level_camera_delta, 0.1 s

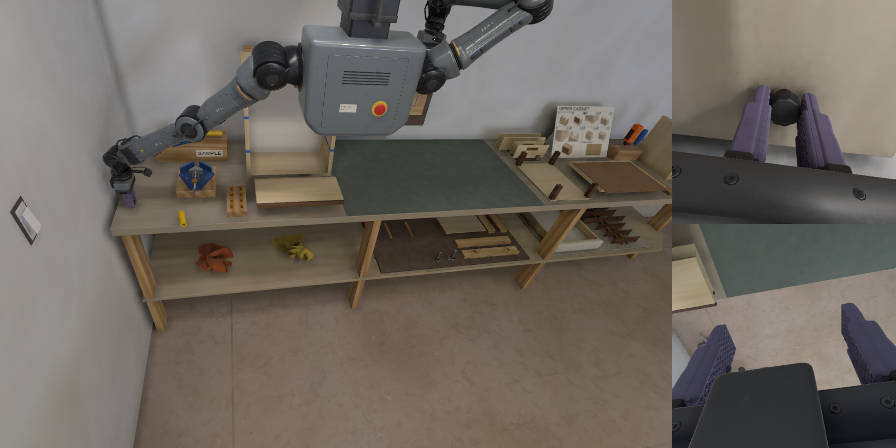R 391 461 1436, 0 100 0, 97 0 22, 94. L -700 1018 1145, 0 100 0, 18 0 -98, 25. Base. Camera 1043, 8 67 74, 99 -12 0

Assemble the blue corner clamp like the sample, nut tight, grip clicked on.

R500500500 L500500501500500500495 B500500500
